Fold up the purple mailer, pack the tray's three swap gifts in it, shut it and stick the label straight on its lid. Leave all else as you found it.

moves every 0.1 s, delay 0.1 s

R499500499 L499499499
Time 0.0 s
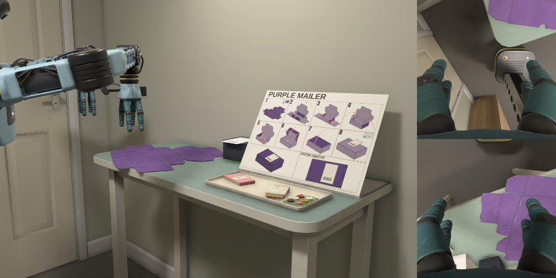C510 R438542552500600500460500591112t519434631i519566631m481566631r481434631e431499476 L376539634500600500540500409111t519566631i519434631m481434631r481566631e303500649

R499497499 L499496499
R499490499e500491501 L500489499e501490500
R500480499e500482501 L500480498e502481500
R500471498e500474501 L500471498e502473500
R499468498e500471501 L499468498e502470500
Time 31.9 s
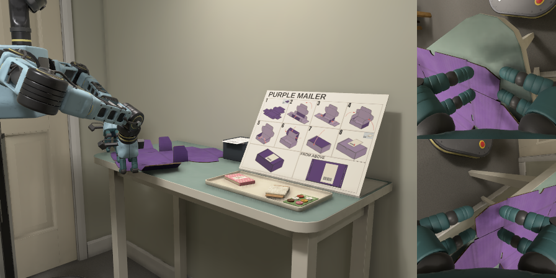C510 R430581559481586548468448580030t519477609i519523609m481523609r481477609e404511468 L403581628518586452468552580030t519523609i519477609m481477609r481523609e342501703

R497501505 L501502495
L501501495
R498497503501500500500 L501499496499499499500
R498495502502500501500 L500496496498500499500
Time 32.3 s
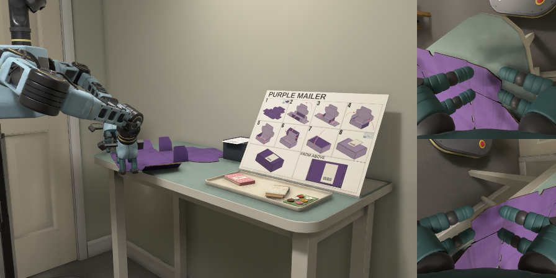C510 R430581560481586548468449580030t519477609i519523609m481523609r481476609e405512469 L403581627519586452468551580029t519523609i519477609m481477609r481524608e344501702

R498492502504500501500r500502500 L500493497496500498500
R498489502505500502500 L500489497495500498500
R497485504506500502500r500504499 L501485496494500497500r500497500
R497483506506499502500 L501483494493501497500r500496499
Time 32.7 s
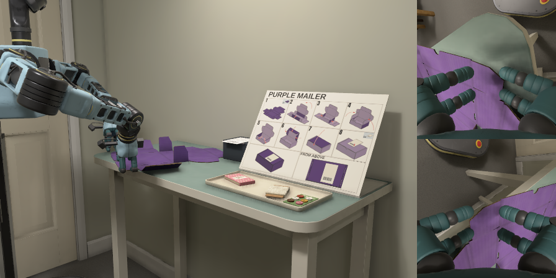C510 R430579560480584551469445578030t519477609i519523609m481523609r481474610e404511468 L403579626520584449468555578030t519523609i519477609m481477609r481526611e343501703

R496481508507499503500r500505498 L502481492492501497500r500495498
R495480511508499503500r500506498 L503480489492501497500r500494497
R493479515509499503500 L506479484492501497500r500493497
R491479519508499503500 L508478479492501497500r500494498
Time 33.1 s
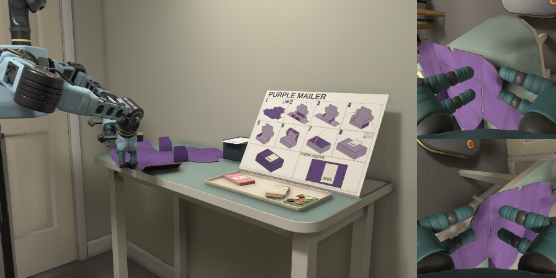C510 R429572563478579557471439573030t519477609i519523609m481523609r481478607e403510467 L404572624523579443470562573030t519523609i519477609m481477609r481524608e339501703

R489481524507499503500 L510480474493501497500r500495500
R488484528507500503500r500501503 L511484470493501497500r500498502
R487489532r500499503 L512490468r500501504
R486495534r500498503 L513496466r500503504
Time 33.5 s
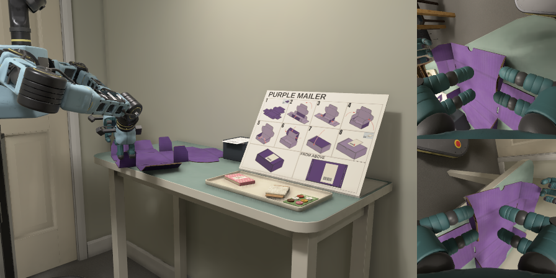C510 R425567571476574563473433569030t519477609i519523609m481523609r481481608e405511469 L407566616525574438473567569030t519523609i519477609m481477609r481517605e344500702

R485503534r500497502 L513503466r500506505e542499489
R486510532r500497502 L512510467r500507505e544501485
R487516528500500500500r500497501 L510517470500500500500r500508505
R489520524499500500500r500497501 L508521475501500500500r500506503
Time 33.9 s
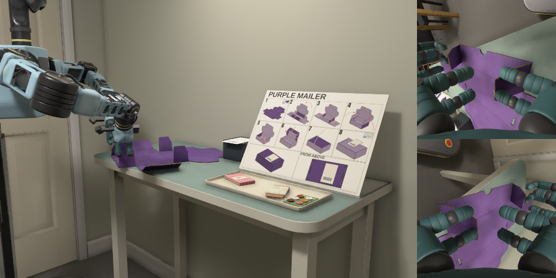C510 R422568580475573563473432568030t519477609i519523609m481523609r481478610e409514474 L411568607525573437473568568030t519523609i519477609m481477609r481521609e354500700

R491522517 L505522481r500505502
R494521512499500499500e508508513 L503521487
R496517507 L502517492
R498512504r500499500 L500512495r500501500
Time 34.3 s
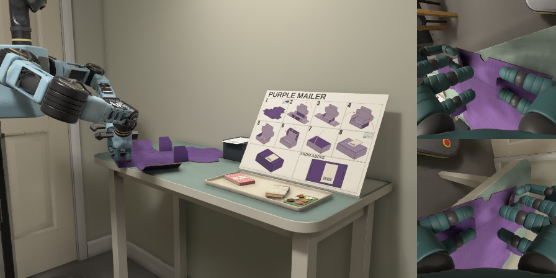C510 R419575586475574562473433569030t519477609i519523609m481523609r481477610e413518480 L414575600525574437473567569030t519523609i519477609m481477609r481526611e364504695

R498507502 L500507498r500500499
L499504499
R499502500 Lr500500499
L499502499
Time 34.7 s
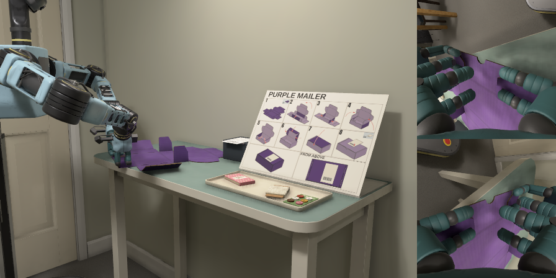C510 R419577587476574562472433569030t519477609i519523609m481523609r481477610e413518480 L414577600525574438473567569030t519523609i519477609m481477609r481524609e365505695

R499502500r500499500
R499500499r500499500 L499500500r500501501
R501492495 L497491504
R503482489t500496502i500504503m500504503r500494503 L495482509r500501502
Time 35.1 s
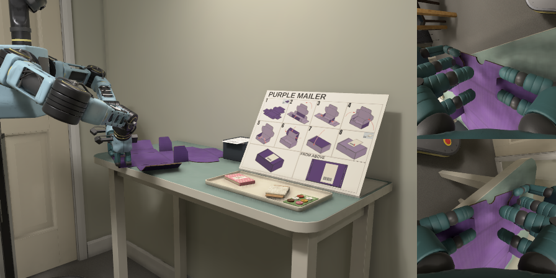C510 R419578586476574562472433569030t519477609i519523609m481523609r481477609e413518480 L414577600525574438473567569030t519523609i519477609m481477609r481523608e365505695

R506474482499500500500t500484513i500517516m500517516r500478517 L492475517501500501500
R508471478498500499500t500478521i500518521m500518521r500474523 L490473522
R512469479493500498500r500477520 L487477522501500503500
R515468486489499496500i500510510m500510510r500487512 L485483519499500504500r500499500
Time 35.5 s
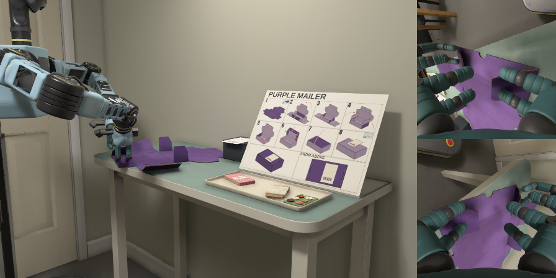C510 R421570581476575561472434570062t519459626i519538625m481538625r481457626e411515476 L411570605525575438472566570030t519523609i519477609m481477609r481524610e359501698

R518475498484499494500t500497503i500506504m500506504 L483488515498500505500r500499499
R521484511481499493500r500502500 L482491513497500506500
R523494520479500492500r500505498 L481494509497500507500
R523499526478500491500i500501500m500501500e535489554 L480498505496500508500
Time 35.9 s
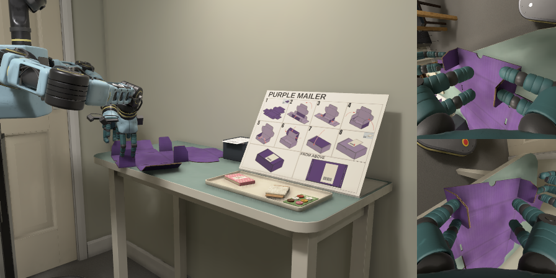C510 R427563580480586548468448579076t519453631i519545631m481545631r481450633e415510479 L406566610521575437468566568030t519523609i519477609m481477609r481523609e351500701

R523502528478500490500t500502500i500499500m500499500r500494498e533486561 L479500502496501509500
R523503529477500490500t500501500i500501500m500501500r500501499 L479502499495500510500e491500503
R523504529478501490500 L483503495496500509500
R522506528478501490500i500501500m500501500 L487506491496500508500
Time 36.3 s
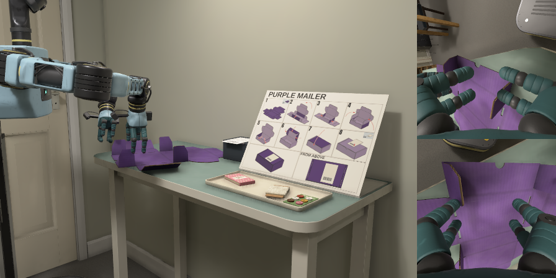C510 R436564589490597522464476590075t519454631i519546631m481546631r481452631e427506502 L399566611513573433461566565030t519523609i519477609m481477609r481523609e345500702

R520513526480501490500 L490507487497500507500
R518521522482500491500 L492508486497500506500
R512529515488500494500 L496506486
R506534507 L500504486
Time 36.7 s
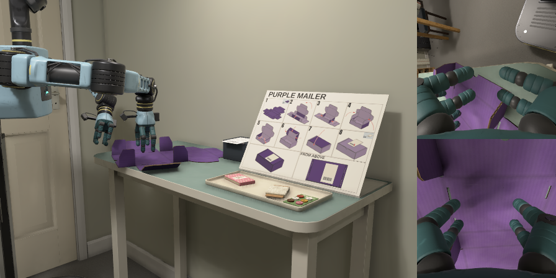C510 R442569596498600504463496593076t519454631i519546631m481546631r481454631e430504517 L397568608508572431457565563030t519523609i519477609m481477609r481523609e348501702

R501531502 L503503487
R500526499 L504503487
R499519499 L503502491
R499513500 L501501495500500500500
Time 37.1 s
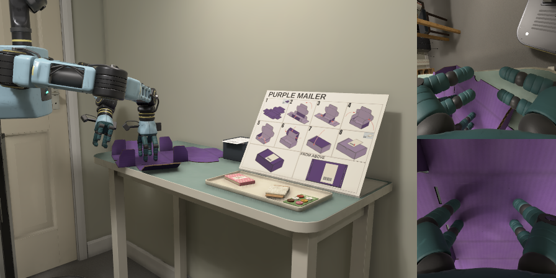C510 R443578597500600500463500593076t519454631i519546631m481546631r481453631e429509523 L398570603507572431456565562030t519523609i519477609m481477609r481523609e354501700

R499510500
hold
L501500499
hold
Rr500502501
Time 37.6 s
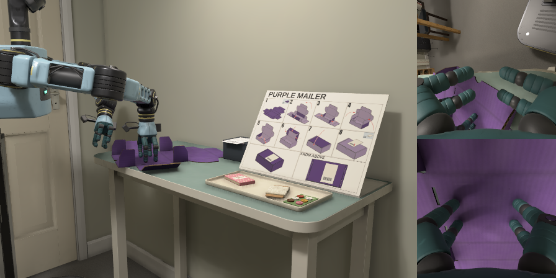C510 R443579597500600500463500593076t519453631i519545631m481545631r481453631e429509523 L398570603507571430456565562030t519523609i519477609m481477609r481523609e355502700

Rt500501501i500501501
Rr500503501
hold
Rm500502501 L502500500
Rt500502501i500502501
hold
Rr500504500
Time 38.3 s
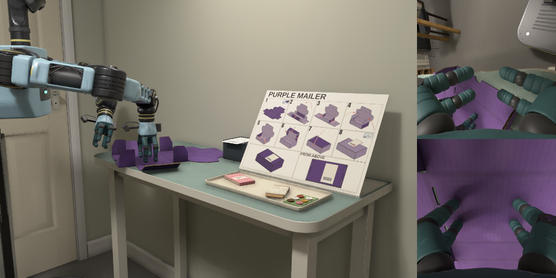C510 R443578597500600500463500593076t519453631i519545631m481545631r481453631e429509524 L398570603507571430456565562030t519523609i519477609m481477609r481523609e355502700

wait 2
Rt500502500i500502500m500502500 L508500504500501500500
L514499508
L517496509
R499510499m500502500 L516491508
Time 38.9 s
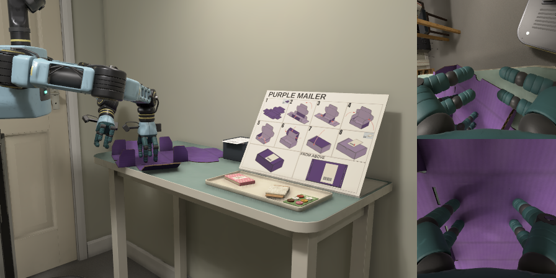C510 R443578597500600500463500593076t519454631i519546631m481546631r481455631e429509523 L401570604507572430457565563030t519523609i519477609m481477609r481523609e355502699

L518486507
Rr500501501 L521483507
L526482509
Rr500500501 L531483511e509493497
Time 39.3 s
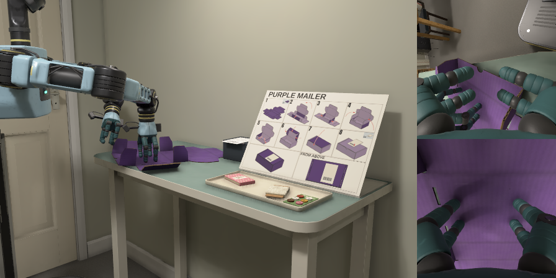C510 R443578597500600500463500593076t519454631i519546631m481546631r481455631e429509523 L405566606507572431456565563030t519523609i519477609m481477609r481523609e355501699

L535487513
L536492514r500501501
Rr500499501 L536498513
L536503513r500503502
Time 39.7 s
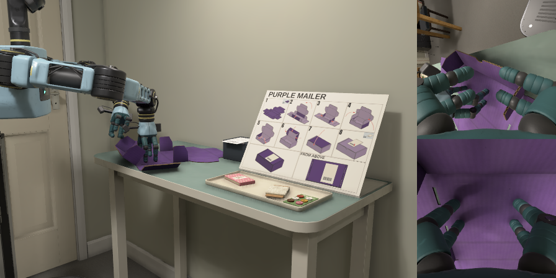C510 R443578597500600500463500593076t519454631i519546631m481546631r481455631e429509523 L414561610507572431456564563030t519523609i519477609m481477609r481521607e358499698

L533508512r500504503
Rr500499500 L530512511
Rr500498500 L525514509r500505503
Ri500502500 L520515507r500505503
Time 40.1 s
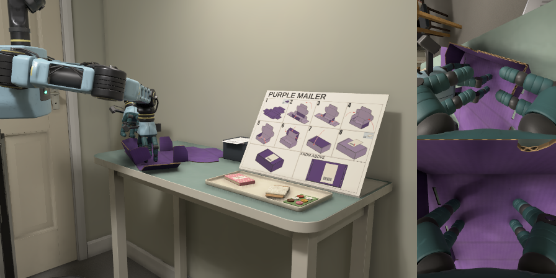C510 R443578597501600500463500593076t519454631i519546631m481546631r481455631e429509523 L426563615506572431457565563030t519523609i519477609m481477609r481521608e364502695

L514513505r500506504e510504494
L510510503
Rr500497500 L505503501500500500500r500506504
L501496500
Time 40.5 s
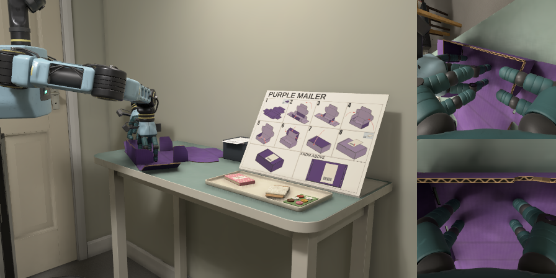C510 R443578597500600500463500593076t519454631i519546631m481546631r481455631e429509523 L430566616506572431457565563029t519523609i519477609m481477609r481522609e366502694

Rm500501499 L498487502500500499500r500505502
L497481507501500498500r500504501
L494482520505500493500
Rr500496500 L492486532508501488500r500499499
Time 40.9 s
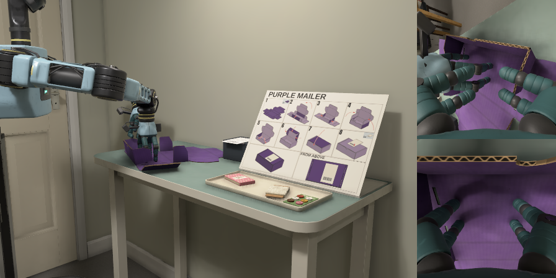C510 R443578597500600500463500593076t519454631i519546631m481547631r481455631e429509524 L430562618507572431458565564029t519523609i519477609m481477609r481527611e364500696

Rm500499501 L489493544511501485500r500497498
Rt499502501 L486498551512501485500r500496498
L483506554510501489500
Rr500496501 L481513556507500493500
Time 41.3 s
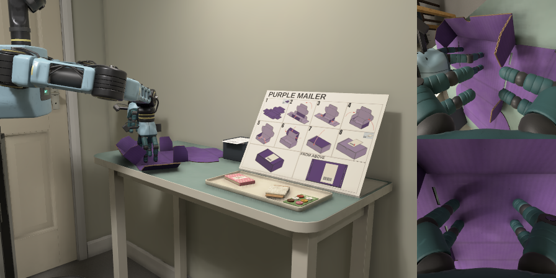C510 R443578597500600500463500593076t519453631i519545631m481547631r481454631e429509524 L426560631519577440468563571030t519523609i519477609m481477609r481524610e350499701

L480519556505500497500
Ri500503501 L480523554504500500500
Rr500499500 L483529544e480502503
Rm500499500 L488534532
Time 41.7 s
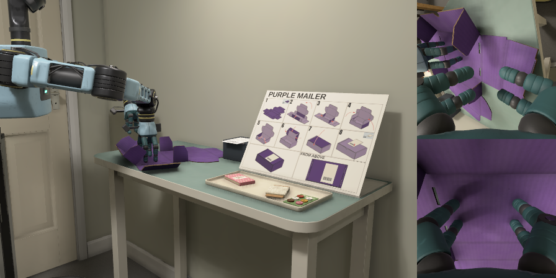C510 R443578597500600500463500593076t518453631i519545631m481547631r481452632e429509524 L420565649522580444471560574030t519523609i519477609m481477609r481523609e338500703

Rt500503500 L493537517
Rr500500499 L498535505
Ri500504500 L502526494
Rm500499500r500501500 L505516486501500500500
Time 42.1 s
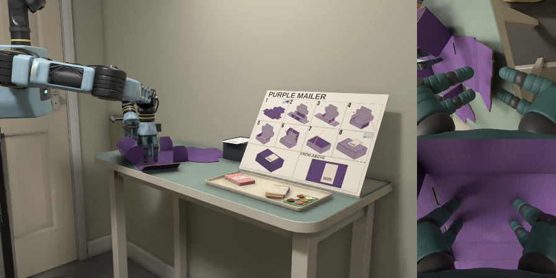C510 R443578597500600500463500593076t518454631i519546631m481546631r481452631e429509523 L418575655521580444471560575030t519523609i519477609m481477609r481523609e339501703

L507507483499500499500
R499510499t500503501 L507500482497500498500
L506492485495500498500
Rm500498501r500501501 L504484488493500497500
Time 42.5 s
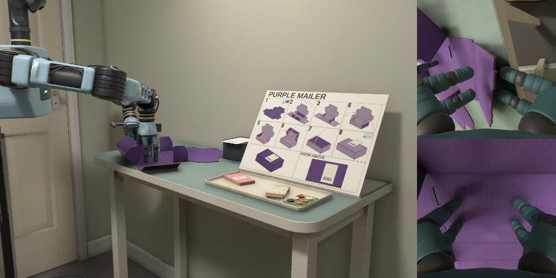C510 R443578597500600500463500593076t519454631i519546631m481547631r481453631e429509523 L420579651522580443471561574030t519523609i519477609m481477609r481523609e342503703

L504474490491500496500
Rr500502501 L504467489489500496500
L506461485489500496500
Rm500498500 L508458479490500496500
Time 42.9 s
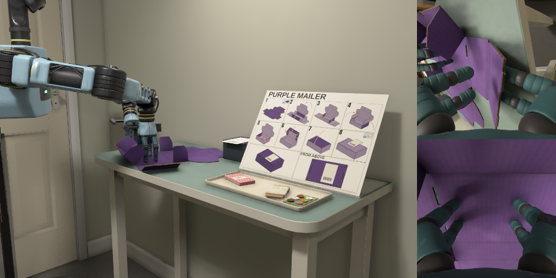C510 R443578597500600500463500593076t519454631i519546631m481547631r481453631e429509523 L421572647525574437474568569030t519523609i519477609m481477609r481523609e341502703

L512458470492500497500
Rm500497500r500503500 L515461463494500498500e515490499
L516468457e522491497
L518475455e529491495
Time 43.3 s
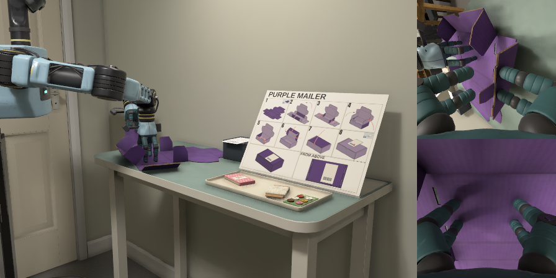C510 R443578597500600500463500593076t519454631i519546631m481546631r481453631e429509524 L425558637527566430476575562030t519523609i519477609m481477609r481523609e343500703

L517483455500500500500
Rr500504500 L516489458501500500500
L513495464
L510498471501500500500t500499499
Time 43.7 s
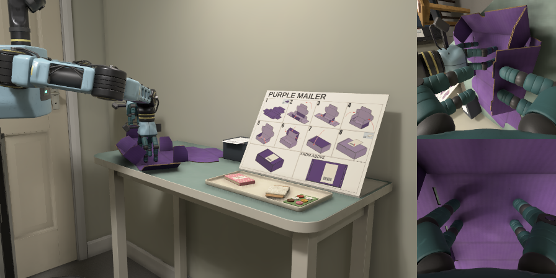C510 R443578597500600500463500593076t519454631i519546631m481547631r481453631e429509524 L430552625527566430476575562030t519523609i519477609m481477609r481523609e351498701

Rt500503500 L507500482
hold
hold
Rm500496501 Lt500500501
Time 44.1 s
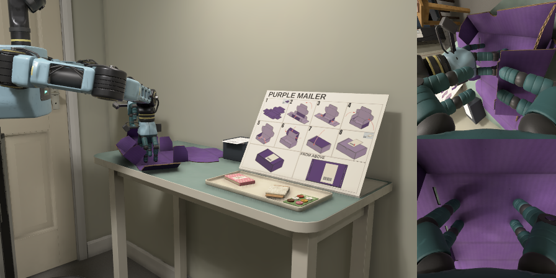C510 R443578597500600500463500593076t519454631i519546631m481547631r481454631e429509523 L432552618527567431476574562029t519523608i519477609m481477609r481523609e357498699

Rr500502501
hold
L503500506
L507499520t500501500
L511499535501500501500
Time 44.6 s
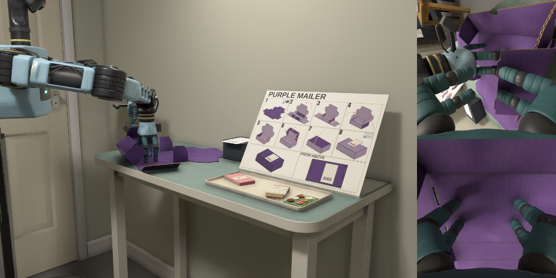C510 R443578597500600500463500593076t519454631i519546631m481547631r481454631e429509523 L433552619527567431476574562029t519522609i519477609m481477609r481523609e357498699

Rt500502501 L515498547e491500504
Ri500502500 L522500550502500501500
Rm500496500 L533502546502500501500
Rm500496500r500502501 L545507536504500501500
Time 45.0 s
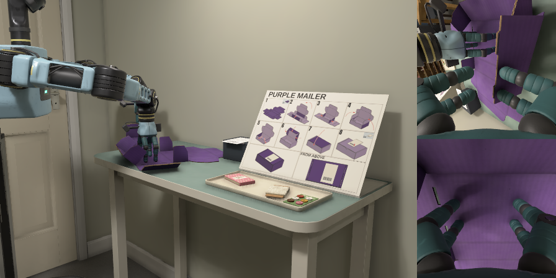C510 R443578597500600500463500593076t519454631i519546631m481546631r481454631e429509523 L439552635526568432475573563030t519523609i519477609m481477609r481523609e355498699

L555512526504500501500
L561516517505499501500e553506472
L563517511505499502500
Ri500503501 L560521504505499501500
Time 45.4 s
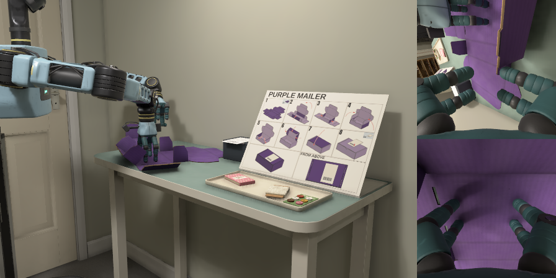C510 R443578597500600500463500593076t519454631i519546631m481546631r481454631e429509524 L454555642525571434474571566030t519523609i519477609m481477609r481523609e365500695

L553526495505499501500
L543530486
Rt499503500r500502500 L533533478
Ri500503500 L523531475
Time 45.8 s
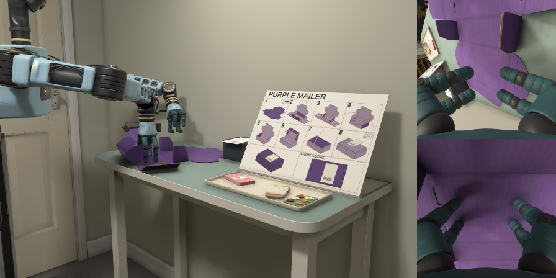C510 R443578597500600500463500593076t519454631i519546631m481545631r481454631e429509523 L470563641523574436473568569030t519523609i519477609m481477609r481523609e382505682

L515526475
Rm500498500 L506518479
Rm500499500 L495510484
Rm500499501 L487503488e491494514
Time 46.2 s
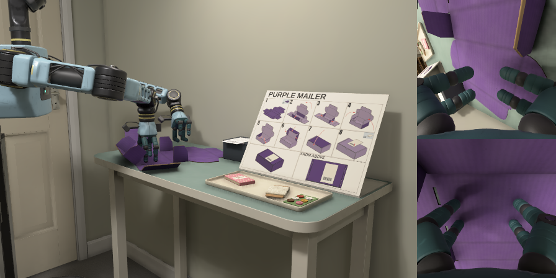C510 R443578597500600500463500593076t518454631i519547631m481545631r481455631e429509523 L475571634524574437473567569030t519523609i519477609m481477609r481523609e388510673

Rr500501501 L485496492
L484489494500500499500
Rt500502501r500500501 L482484493501500498500
Rm500500501 L477482491502500495500
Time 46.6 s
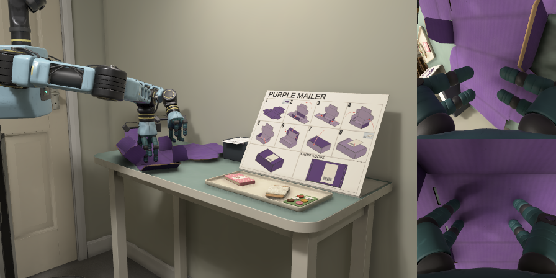C510 R443578597500600500463500593076t518454631i519547631m481545631r481455631e429509523 L470568631525574438474567570030t519523609i519477609m481477609r481523609e384506679

Ri500502500 L472482489503500491500
Rm500501500 L468484487505500488500
Ri500501500 L465487486506500485500e469479528
Re499505500 L464492485506500484500e470478524
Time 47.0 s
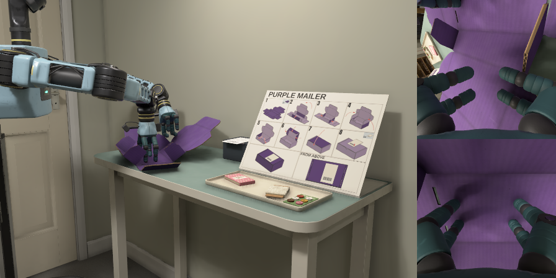C510 R443578597500600500463500593077t518454631i519547631m481544631r481454631e429509523 L463563629532574441481566573029t519523609i519477609m481477609r481523609e378502686

Rm500502500 L463497485506500483500
Rt500502500i500500501 L465502485505500484500t500501501
Ri500500501 L467507486504500485500
Ri500499500m500503500r500500499 L471511487503500488500e486492508
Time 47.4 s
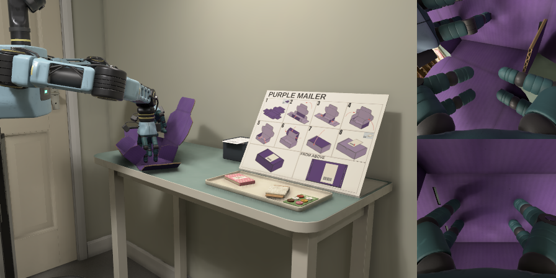C510 R443578597500600500463500593077t518454631i519547631m481544631r481454631e429509524 L452561625546572447492562578028t519522608i519477609m481477609r481522609e369494693

L475513489502500491500t500502502e488502507
L482512491500500494500t500503502e492508505
R499510499500500500500 L488511493
Rm500503501r500500501 L493510496499500499500t500504502
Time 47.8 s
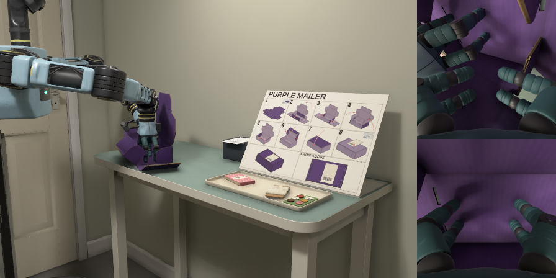C510 R443579597500600500463500593077t518454631i519547631m481545631r481454631e429509523 L445564622553568449498560580028t519522608i519477609m481477609r481523609e365493695

Rt500501501i500498501 L497509498498501503500e502503499
Rm500504501 L500510500497500506500e504502498
L502510500496500508500e507503496
L503509500496500507500t500505503
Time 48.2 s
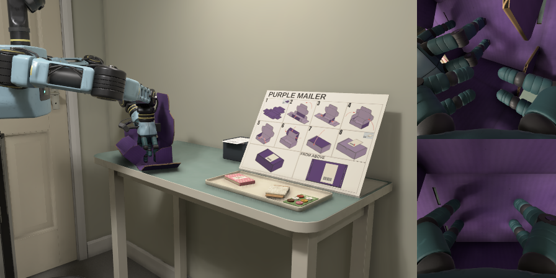C510 R443578597501600500463500593077t518454631i519547631m481545631r481454631e429509523 L443566621550570448495562579027t519521608i519477609m481477609r481523609e365494695

Ri500497500 L502508500
Rm500505500r500499500 Lt500506504
Lt500507504
Ri500497500 L502507500t500507505
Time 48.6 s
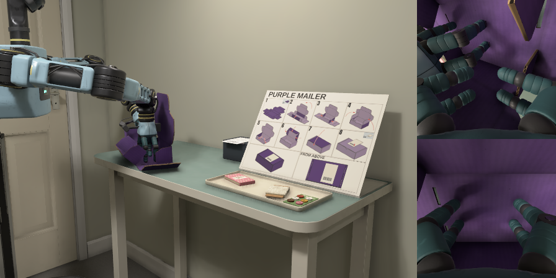C510 R443578597501600500463500593076t518454631i519546631m481545631r481454631e429509524 L443566621546571447493562578028t519521608i519477609m481477609r481523609e366493694

Lt500508505
Ri500497500r500499499 Lr500501500
R500505500m500506499
R500498500t500504497i500494496m500499496r500504496 Lt500508504
R501488498t500512487i500485484m500488485r500515484 Lt500509505
R502475495501500500500t500516483i500484482m500485485r500517482
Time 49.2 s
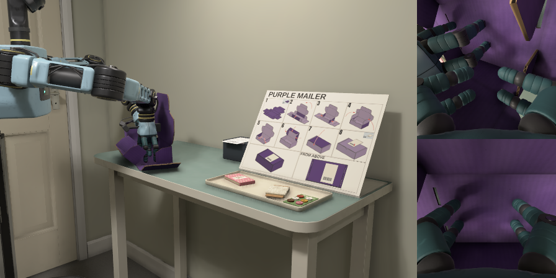C510 R443578597500600500463500593070t518457630i519543629m481546630r481456629e429509524 L443566621546572448492562578028t519521608i519477609m481477609r481523609e366493694

R500463491504500500500t500513484i500487484m500484484r500514484
R498458488509499501500t501509489i500492489m500489488r500509489e501483468 Lt500510505
R494464486515498501500t501507494i500493494m500491492r500507494e498487455
R492471486520497502500t500503499i500495498m500495499r500505498
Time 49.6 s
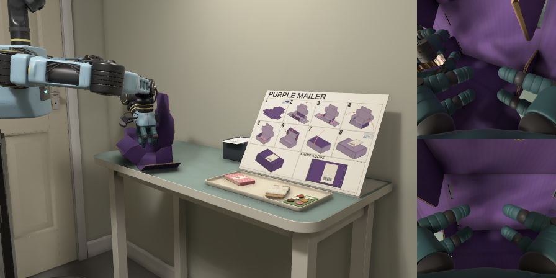C510 R443567594500600506463495593038t519473612i519527612m481528612r481473612e430505518 L443566621546572448492562578029t519522609i519477609m481477609r481523609e366493694

R489480486523497502500t500509495i500486493m500486493r500514493
R487484487524497502500t500500499i500498499m500498499r500502499 Lt500510504
R486487487525497502500t500508494i500490493m500488491r500511493
R486488487525497502500t500497501i500505502m500504501r500495502
